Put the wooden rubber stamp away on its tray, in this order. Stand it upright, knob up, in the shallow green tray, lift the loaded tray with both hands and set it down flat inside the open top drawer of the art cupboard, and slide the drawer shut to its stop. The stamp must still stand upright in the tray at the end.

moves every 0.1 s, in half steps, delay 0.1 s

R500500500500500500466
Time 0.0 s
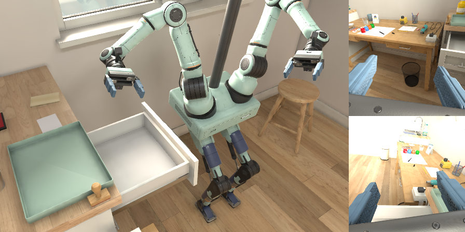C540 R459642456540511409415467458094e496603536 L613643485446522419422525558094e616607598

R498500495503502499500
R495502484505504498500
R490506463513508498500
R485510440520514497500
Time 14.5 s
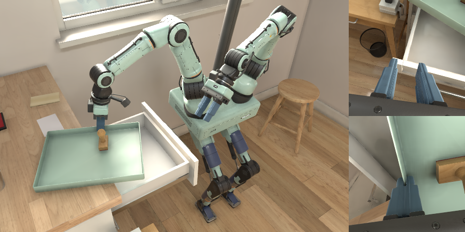C540 R426684461483598496522499402002e497604501 L516664447450573454438506578032e596609527

R474500545500452500500 L364528457515504492500e348554441
R476500541500452500500 L366528458514504491500e346568449
R478500536500456500500e492502507 L372524459514504491500e353586448
R482500529502462501500e491502504 L389522465511504492500e373594452
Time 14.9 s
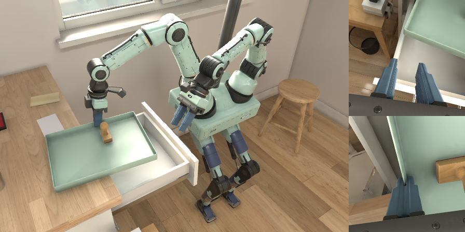C540 R422684467484598491547499412002e496604503 L495669440453580462440502580032e572619518

R489500521503472499500e493502501 L416516475509504496500e403586461
R492500514501482498500 L445510484e437564473
R496500507501490498500 L472504489
hold
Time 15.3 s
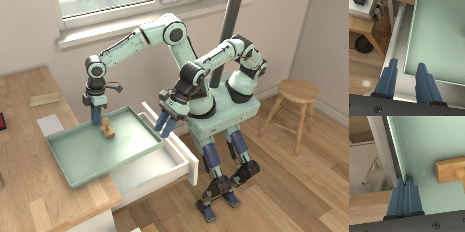C540 R420684470486598490558500418002e495604503 L484671437454582467441500581032e559630513

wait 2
L500500500
hold
L498502499500500500497
L495510497
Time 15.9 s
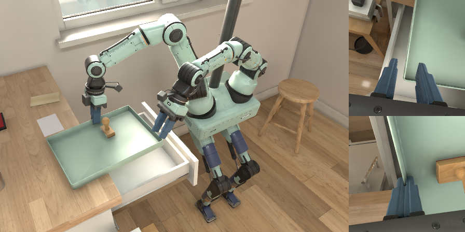C540 R420684470486598489558500419002e495604503 L483671437454582466441500581032e559631513

L489524492
L483540486
L477552483
L477556483
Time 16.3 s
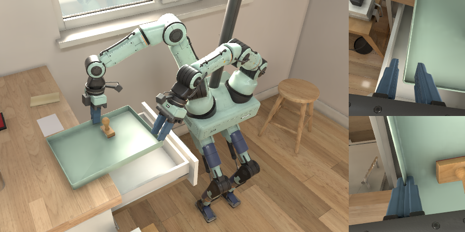C540 R420684470486598489558500419002e495604503 L482674436454582466441500581029e558633512

L481550485
L488538489
L492526494
hold
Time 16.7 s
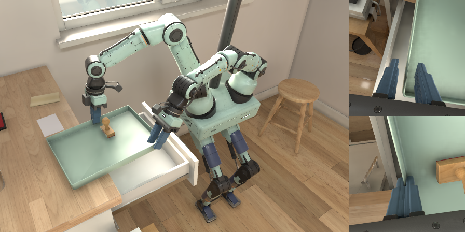C540 R420684470486598489558500419002e495604503 L479682433454582467441500581029e555639510

hold
hold
L500500500500500500471
hold
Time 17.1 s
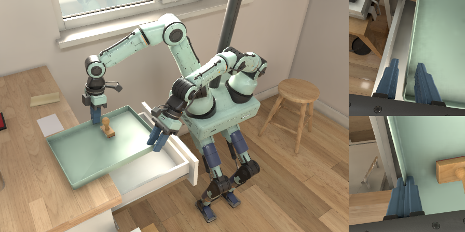C540 R420684470486598489558500419002e495604503 L478684433454582466441500581028e554640509

hold
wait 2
R502496501 L502496501
R504490502 L504490502
R510478507 L509478505
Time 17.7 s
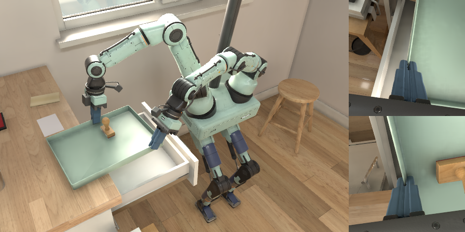C540 R420684470486598489558500419002e495604503 L478683433453582467442500581003e554640509

R517470511 L516468509
R533468522 L532466517
R553472533500502500500 L548472528
R571478545 L568480539499502502500
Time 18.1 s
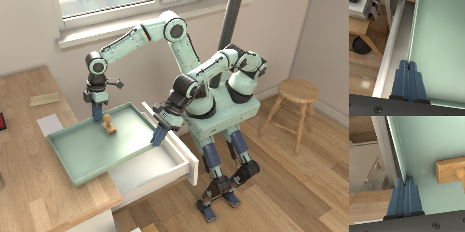C540 R422681472486599490558500419002e495603509 L480680434454582467442500581003e556636511

R587488554500502500500 L583490549
R597494561500502500500 L591496554500502500500e586410551
R600500563500502500500 L597500557500502500500e585420553
R595500560 L591502554500502500500
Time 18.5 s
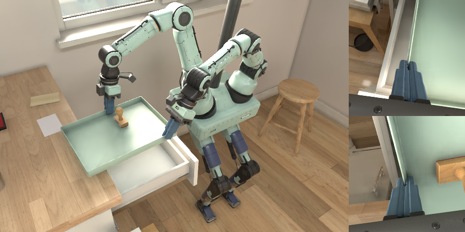C540 R434679479486598490557500418002e503600525 L492678441453582467443500582003e569622516

R587502554500502500500 L584504550
R569502544 L567502540
R551502532 L548502528500500500500
R529500518 L527502517
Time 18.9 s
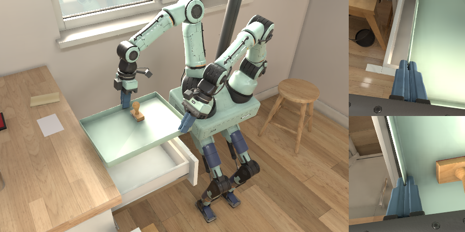C540 R448679488485598490556500417002e514599538 L505678449453582468444500583003e580613523

L512500507
hold
L500500500500500500500
L500500500
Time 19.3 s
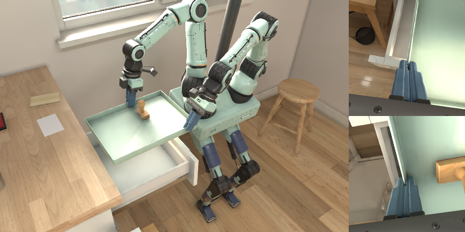C540 R452679490486598490555500417002e517600541 L509678451453582468444500583003e584611525

hold
R500500500
R500508500501500498500 L500506500501498498500
R500518500503500495500 L498512499503498495500
R498538499506500489500 L496526498506498489500
R496558498509500484500 L493540496510498485500
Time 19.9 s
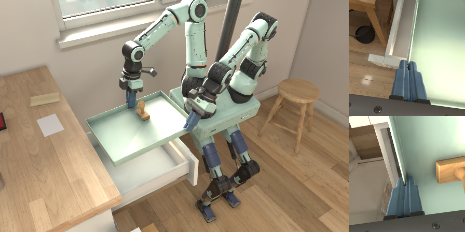C540 R452682490488599492555500417002e515600539 L509680451455584469444500583003e582612524

R491572495512500482500 L489550494512498482500
R486576492513498480500 L483554489513498480500
R473566483511498483500 L469548481509498482500
R457552475508500489500 L453540473507500488500
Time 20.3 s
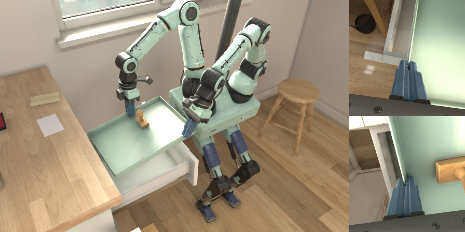C540 R451692490498600498555499417002e508599531 L507687450463589475444500583003e576615521

R439536465 L438530462
R430528458 L428524457
R424524455 L423524454
R424524455 L424526455498498504500
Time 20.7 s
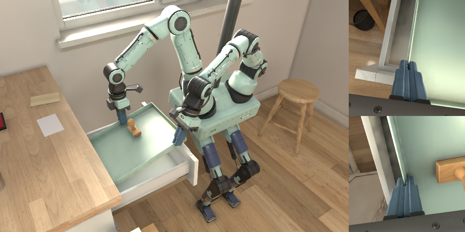C540 R442698484502600500555499417002e498601516 L498692444467592477445501583003e566624515

R430530458497498505500 L432538461496498507500
R438540462494498511500 L443552467493496510500
R446552469492496514500 L452568474491496513500
R452564474491496516500 L459580480490496515500
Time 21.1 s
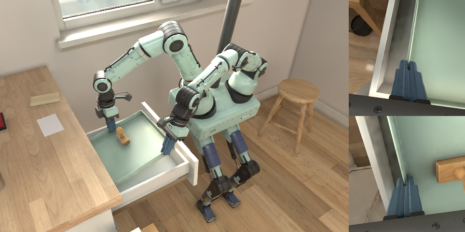C540 R431704478500600499556499417002e496608493 L487698438465590476444500583003e556636510

R457568479490498515500 L461584484489496517500
R459566480490498515500 L462582482489498517500
R461558479490498515500 L463572480488498514500
R463550480491500513500 L464562478491498513500
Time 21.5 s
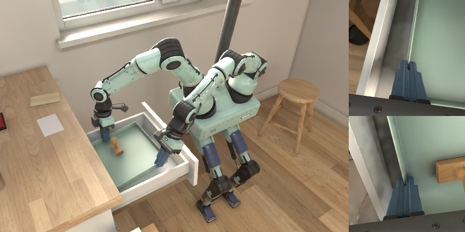C540 R424714474491599494557500418002e494616478 L481711435457586471443500582003e554642508

R470542484493500510500 L469550481493498510500
R479534489 L478540486
R488526493 L489528492
R495518497 L494520494
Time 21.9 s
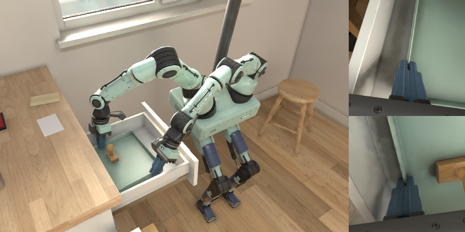C540 R419721471486599490557500418002e490622473 L476720433453582468443500582003e551650505

L497510496497498501500
R500504500
L503502499500498500500
hold
hold
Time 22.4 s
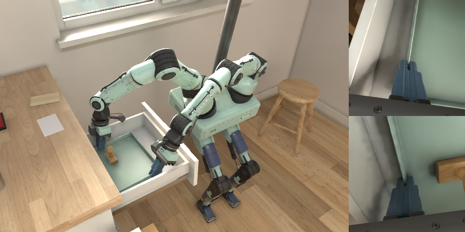C540 R418722471485598490557500418002e489623473 L476721432453582467443500582003e551651505

R502502501501500498515 L501502498500500500515
hold
hold
R500500500500500500500
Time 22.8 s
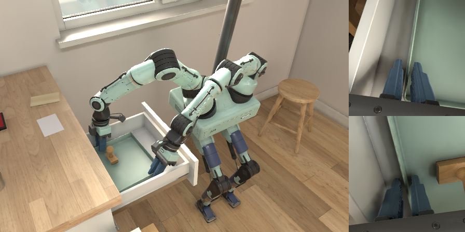C540 R419722471486599490557500418017e489623472 L476721432453582467443500582018e551651505

L499498502
R500492500 L501492503
R502482501 L503482504
R504462502 L509464505
R507440504 L514444508
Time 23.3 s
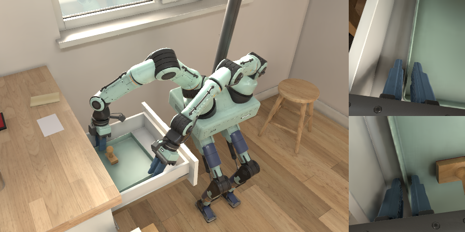C540 R419721471486598490557500418017e490622474 L476720433453582467443500582018e552649506

R516418504 L526420511
R525402504 L537406515
R536404506 L547404518
R541414508501500498500e511422658 L551410519
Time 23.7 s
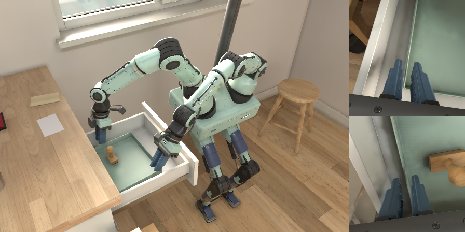C540 R421708471486598490557500418017e495611485 L480708434453582467443500582018e557638508

R545424509501500498482e503438667 L555416520
R560430503e512454654 L565414519500498500500
R579436497 L580412520500494500540
R604452488502502501500 L599418519500486500540
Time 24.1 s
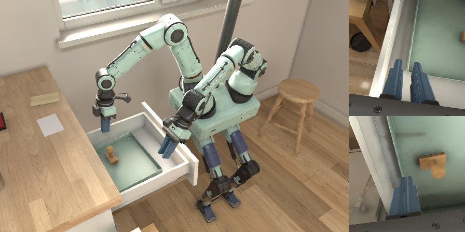C540 R430696472487599490557499418000e497602510 L489694437453582467442500582020e565627513

R621470481503502499500 L615430519499480502525e562416563
R633486476504502497500 L626446515497474501500e555420571
R639494475 L635456511497470501500e552428576
R641498474502502496500 L642460510497466501500e548438576
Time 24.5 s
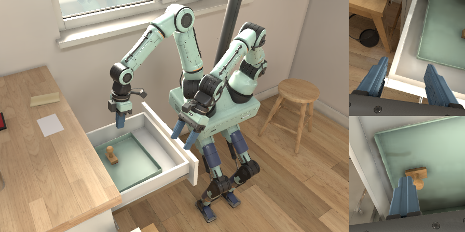C540 R448691469487599491556500417000e505599522 L507683440456581461434501575060e575614524

R643500475502502496500 L645462510498466504500e548446576
R643500475503504495500 L644462511496464503500e544452574
R643500475 L644464511496466503500e541458572
R641500474503502495500 L644464511496466503500e537464570
